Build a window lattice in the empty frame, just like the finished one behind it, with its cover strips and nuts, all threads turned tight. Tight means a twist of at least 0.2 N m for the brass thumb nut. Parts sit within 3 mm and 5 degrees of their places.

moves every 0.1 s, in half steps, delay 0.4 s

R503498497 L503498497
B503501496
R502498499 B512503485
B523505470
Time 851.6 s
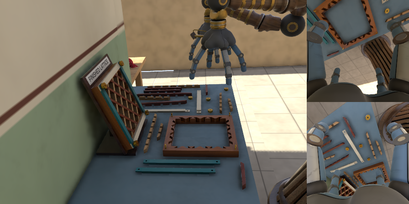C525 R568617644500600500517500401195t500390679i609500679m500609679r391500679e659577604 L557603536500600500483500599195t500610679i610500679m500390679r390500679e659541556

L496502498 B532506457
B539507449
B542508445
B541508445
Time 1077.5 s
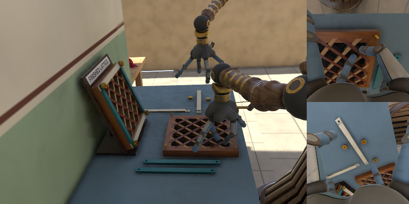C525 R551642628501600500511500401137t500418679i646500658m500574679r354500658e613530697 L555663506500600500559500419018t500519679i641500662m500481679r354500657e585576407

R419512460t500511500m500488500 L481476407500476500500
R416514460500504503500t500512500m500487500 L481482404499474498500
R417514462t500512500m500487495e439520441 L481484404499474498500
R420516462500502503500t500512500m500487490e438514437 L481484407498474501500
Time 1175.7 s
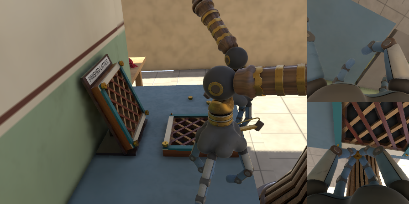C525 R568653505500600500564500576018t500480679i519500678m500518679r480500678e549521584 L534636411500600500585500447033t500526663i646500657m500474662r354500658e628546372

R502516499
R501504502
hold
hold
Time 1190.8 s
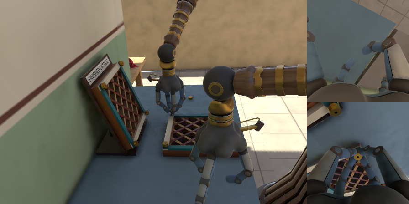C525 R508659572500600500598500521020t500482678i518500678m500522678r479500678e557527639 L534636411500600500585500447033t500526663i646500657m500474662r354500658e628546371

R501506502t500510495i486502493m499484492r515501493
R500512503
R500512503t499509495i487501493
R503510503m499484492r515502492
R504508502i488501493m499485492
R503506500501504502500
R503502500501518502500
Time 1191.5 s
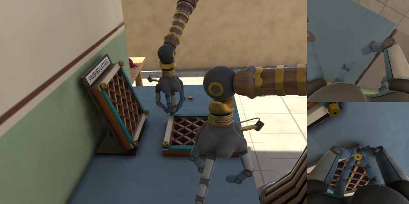C525 R507661572500600500598500521020t500482678i518501678m499522678r479500678e558529639 L534636411500600500585500447033t500526663i646500657m500474662r354500658e628546371

R504502502500536500500
R504502502500564500500e519548520
R503502500500586500500t499508496i488502494r513501493e542594538
R503502500498596501500e549608535
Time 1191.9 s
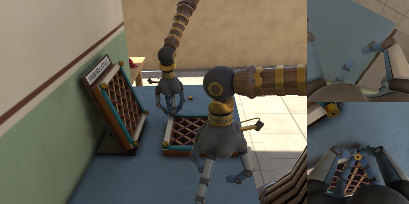C525 R507662572500600500598500518020t500482678i519500678m500522678r479501678e558530639 L534636411500600500585500447033t500526663i646500657m500474662r354500658e628546371

R503502500498596501500
R503502500501594502500
R502502499501594502500
R502502499500596500500
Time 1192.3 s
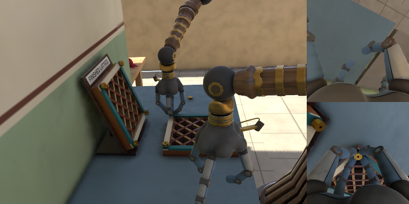C525 R507662572500600500594500466020t500482678i519500678m500522678r479501678e565545645 L534636411500600500585500447033t500526663i646500657m500474662r354500658e628546372

R500500500500598500500e512528498
R500502500498598501500
R500502500498598501500e513526500
R500500500500600500500
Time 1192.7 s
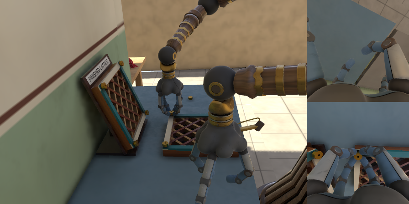C525 R507662572500600500548500412021t500482678i519499678m501522678r480501677e569553647 L534636411500600500585500447033t500526663i646500657m500474662r354500658e628546372

R498500501501600502500
R497500500501598502500e513530494
R498500501498598501500i487504493m497485492r513499493
R498500501498600501500e516532495
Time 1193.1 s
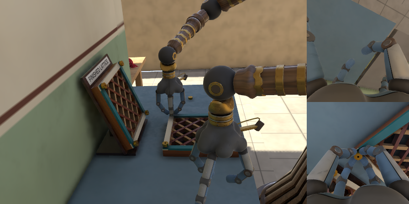C525 R508662572500600500475500403021t500482678i520499678m501522678r480501677e572559647 L534636411500600500585500447033t500526663i646500657m500474662r354500658e628546372

R497500503501600502500
R497500503501598502500e515532490
R497500503501598502500
R498500504501600502500e520536489
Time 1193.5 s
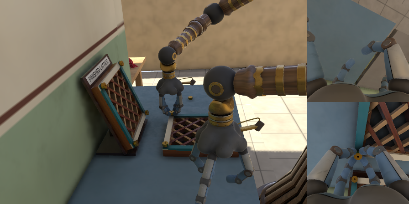C525 R508662572501600500415500447020t500481679i520499678m501521678r480501677e576566646 L534636411500600500585500447033t500526663i646500657m500474662r354500658e628546372

R498500504500602503500
R498500504500604503500e521536485
R498500504501604502500
R498500504501604502500e521538478
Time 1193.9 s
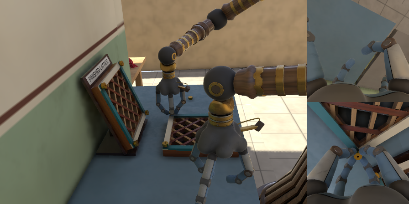C525 R508662571501600500402501519020t500481679i519499678m500521678r479500678e580573644 L534636411500600500585500447033t500526663i646500657m500474662r354500658e628546372

R501500504501604502500
R501500504501604502500e522536477
R501500504501604502500
R501500504501598502500e520532474
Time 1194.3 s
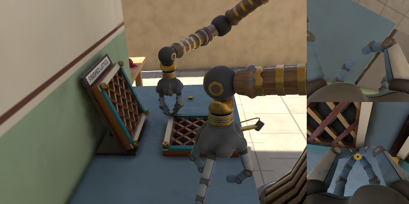C525 R507663571500600500445500583020t500481679i519499678m500521678r479500678e585582641 L534636411500600500585500447033t500526663i646500657m500474662r354500658e628546372

R503500503500564500500
hold
hold
R503500503501500502500
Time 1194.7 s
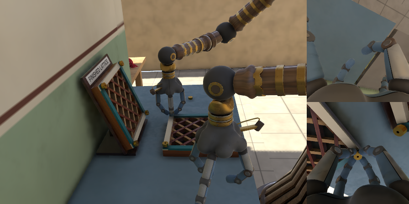C525 R507663572500600500520500598020t500481679i519499678m500521678r479500678e590590635 L534636411500600500585500447033t500526663i646500657m500474662r354500658e628546372

hold
hold
Rt500508496i490503495m498489494r511501495
Rt500503498i496501498m499496498r504500498
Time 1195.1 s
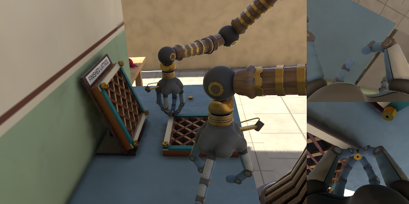C525 R507663572500600499539501592020t500481679i519500678m500521678r479500678e591591635 L534636411500600500585500447033t500526663i646500657m500474662r354500658e628546372

Rt500499500i501500500m500501500r499500500
Rt500499500i501500500m500501500r499500500
Rt500498500i502500500m500502500r499500500
Rt500498500i502501500m500502500r498500500
Rt500496500i504501500m500504500r496500500
Rm500502500
Rt500497500i503500500m500501500r498500500
Ri502500500
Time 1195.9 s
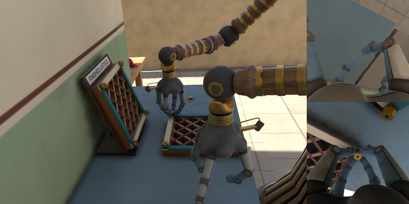C525 R507663572500600500539500592026t500478679i522499678m500524678r476500678e591591635 L534636411500600500585500447033t500526663i646500657m500474662r354500658e628546372

Rm500501501
Rt500499500i501500501r500500501
Ri501500501
hold
R501496502
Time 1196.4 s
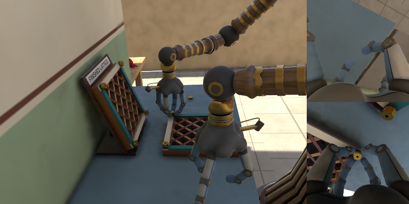C525 R507663572500600500539500592034t500474679i526500679m500527679r473500679e591591635 L534636411500600500585500447033t500526663i646500657m500474662r354500658e628546372

R501494502
R503490503
R506480511
R512472521500498500500
R524476545500482500500e516494539
R533488566500464500500e528492557
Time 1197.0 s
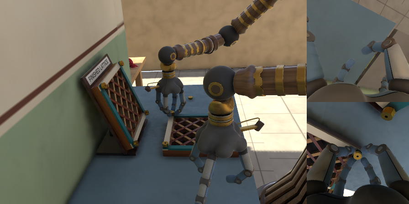C525 R507662572500600500539500592034t500473679i526500679m500527679r473500679e591591635 L534636411500600500585500447033t500526663i646500657m500474662r354500658e628546372

R533494569499450498500e529490561
R530498563500440497500e523484556
R527498558502434499500e520478556
R527500555500434500500e520474556
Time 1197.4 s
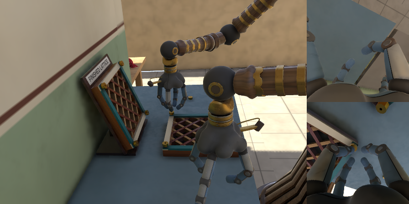C525 R512657581499600500526500597034t500473679i526500679m500527679r473500679e596590643 L534636411500600501585500447033t500526663i646500657m500474662r354500658e628546372

R528500557499436498500e520472556
R528498557500436497500e520468553
R527498555500434497500e519466552
R527498555499434498500e520464550
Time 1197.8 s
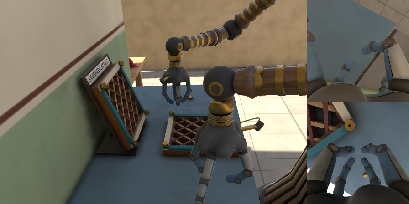C525 R518657594499600500477500597034t500473679i526500679m500527679r473500679e602586656 L534636411500600500585500447033t500526663i646500657m500474662r354500658e628546372

R527500555500436500500e522464552
R527500555500436500500e522462549
R527500555499436498500e521462545
R527498555499436498500e521458545
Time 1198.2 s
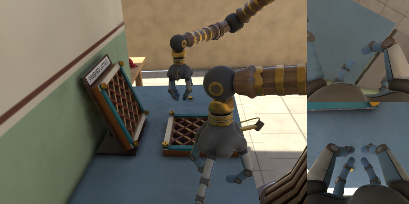C525 R524657606500600500433500574034t500473679i526500679m500527679r473500679e607579668 L534636411500600500585500447033t500526663i646500657m500474662r354500658e628546372

R527500555500436500500e521458542
R528502557502436499500e522458539
R527508555500436497500e521462535
R526516554499438498500e521466532
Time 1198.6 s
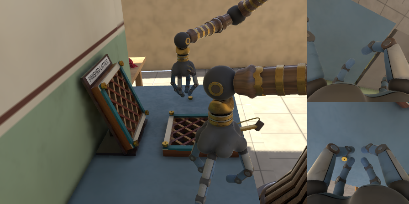C525 R529657618500600500405500533034t500473679i526500679m500527679r473500679e613570679 L534636411500600500585500447033t500526663i646500657m500474662r354500658e628546372

R524532545500452500500e519480520
R519544536500468500500
R512540521500484500500
R505530509
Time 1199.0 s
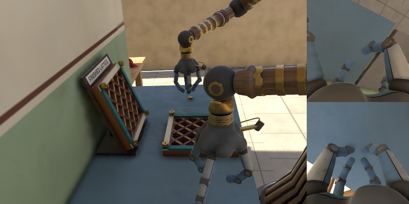C525 R535659630500600500401500484034t500473679i526500679m500527679r473500679e618562688 L534636411500600500585500447033t500526663i646500657m500474662r354500658e628546372

R501516502500500500500
hold
hold
hold
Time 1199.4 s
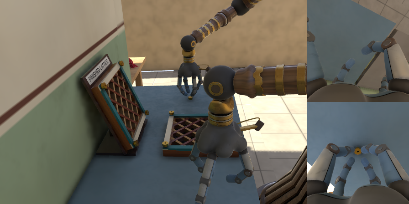C525 R538668635500600500405500469034t500473679i526500679m500527679r473500679e620563688 L534636412500600500585500447033t500526663i646500657m500474662r354500658e628546372

hold
R503500500
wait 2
R502514499t500503500i497500500m500498500r503500500
R502526499t500505500i494500500m500495500r506500500
R503522500t500505500
R501512502t500505500i494500500m500495500r506500500
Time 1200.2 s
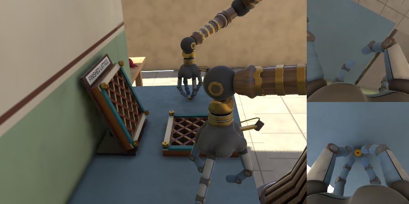C525 R538668635500600500405500469034t500473679i526500679m500527679r473500679e620563688 L534636412500600500585500447033t500526663i646500657m500474662r354500658e628546372

Rt500505500i494500500m500495500r506500500
Rt500501500i497500499m500499500r502500499
R501498502t500505497i491500495m500492496r509501495
R501496502t500509494i484500491m500485492r515501491
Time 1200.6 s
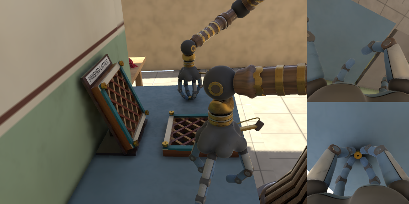C525 R538673635500600500405500469025t500478679i522500680m500523679r478500679e620566686 L534636411500600500585500447033t500526663i646500657m500474662r354500658e628546372

R501486502t500512492i481500488m500482489r519500488
R502476499t500511494
R502464499r518500490e496478511
R505452496500496500500i482501490
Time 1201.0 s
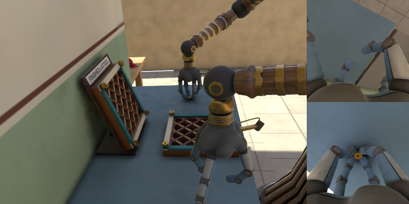C525 R538673635500600500405500469022t500480679i520500680m500522679r480500679e620565687 L534636411500600500585500447033t500526663i646500657m500474662r354500658e628546372

R511438486500478500500i482502490m500483491r517501491
R519432469500456500500
R526446456500436500500
R530466448499422498500e467450507
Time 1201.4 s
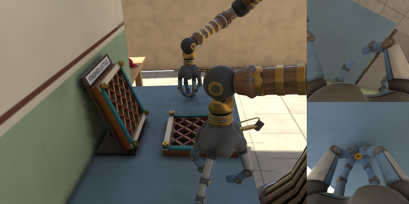C525 R538666635500600500405500469020t500481678i520499679m500521678r480499678e620561689 L534636411500600500585500447033t500526663i646500657m500474662r354500658e628546372

R531482446499414498500e459454500
R530492445500414500500e457460494
R530498445500414500500
R531498446499414498500
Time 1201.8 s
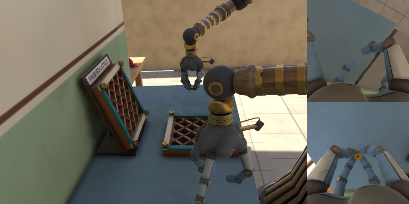C525 R542654627499600500424500435020t500481678i520499679m500521678r480499679e616551692 L534636411500600500585500447033t500526663i646500657m500474662r354500658e628546372

R531500446499414498500
R533500445500414500500
R531498446500416500500e445466473
R530498445499416498500e442464470
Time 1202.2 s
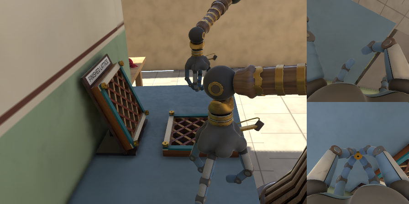C525 R548652614499600500481500402020t500481678i520499679m500521678r480499679e607543690 L534636411500600500585500447033t500526663i646500657m500474662r354500658e628546372

R531498446499414498500e443468464
R531500446500414500500e442470460
R531500446500414500500e439470454
R531498446499414498500e441468453
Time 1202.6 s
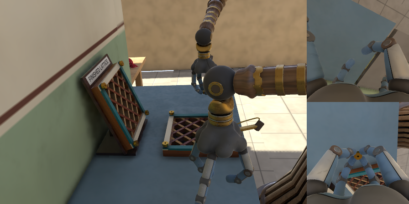C525 R555652602500600500545501411020t500481678i520499679m500521678r480499679e595536685 L534636411500600500585500447033t500526663i646500657m500474662r354500658e628546372

R533498445499414498500e441470447
R531498446500416500500e442472441
R531500446500416500500e442470439
R533500445499414498500e443472430
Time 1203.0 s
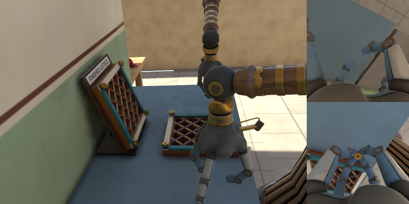C525 R561653590500600501591500459020t500481678i520499679m500521678r480499679e582529675 L534636411500600500585500447033t500526663i646500657m500474662r354500658e628546372

R535502441499418498500e444476422
R533504439498426501500
R533514445500446500500
R527522454499468498500
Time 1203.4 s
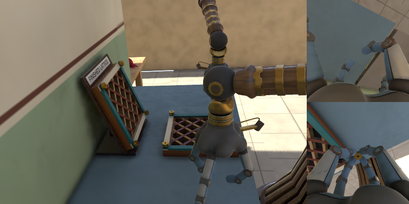C525 R568653577500600501597500524020t500481678i520499679m500521678r480499679e568523660 L534636411500600500585500447033t500526663i646500657m500474662r354500658e628546372

R519526472499486498500
R510522490
R504512499
hold
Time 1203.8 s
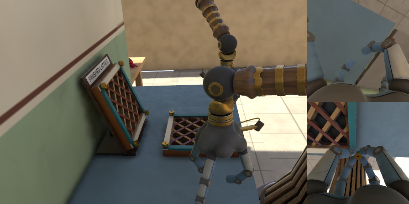C525 R575655564500600501574500567020t500481678i520499679m500521678r480499679e559523644 L534636411500600500585500447033t500526663i646500657m500474662r354500658e628546372

hold
hold
R502504499t500510495i483503491m500484491r517501491
R502510499
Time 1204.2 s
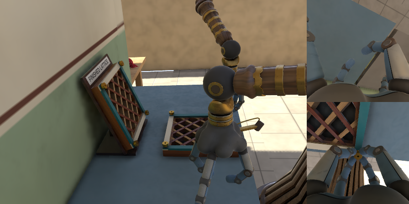C525 R576659561500600500572499570020t500481678i520499679m500521678r480499679e559526642 L534636411500600500585500447033t500526663i646500657m500474662r354500658e628546372

R503514500t500509495i484503492m500485492r516501492
R501512502r515501492
R501508502
R504506502498502501500i484501492
R504502502498518501500
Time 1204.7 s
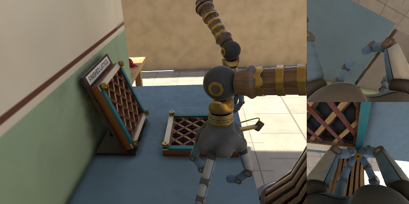C525 R576661561500600500572500569020t500481678i520500679m500521678r480499679e559528642 L534636411500600500585500447033t500526663i646500657m500474662r354500658e628546372

R504502502500538500500
R503502500500566500500
R503502500500590500500
R504502502500602500500t500508496i484504492m498485492r514499493
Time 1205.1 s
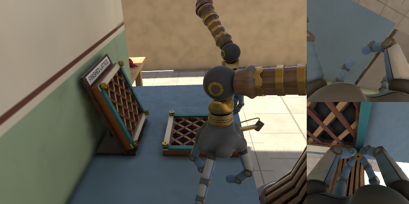C525 R576662561500600500574500568021t500481678i520500679m500521678r480500679e560530643 L534636411500600500585500447033t500526663i646500657m500474662r354500658e628546372

R504502502500604500500
R504502499500604500500
R504502499500604500500
R504502499500604503500
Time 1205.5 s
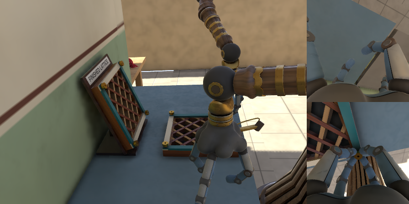C525 R576662561500600500598500519020t500481678i520499679m501521678r481501678e568543652 L534636411500600500585500447033t500526663i646500657m500474662r354500658e628546372

R504502499500604503500
R504502499500604500500
R504502499500604500500i484505491m497486493r514499493
R504502499500604500500
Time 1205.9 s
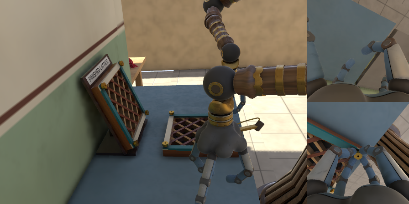C525 R576662561500600500582500443020t500481678i520499679m501521678r481500678e581560660 L534636411500600500585500447033t500526663i646500657m500474662r354500658e628546372

R503502497498604501500
R503502497500604503500
R503502497501604502500
R502502499500604500500
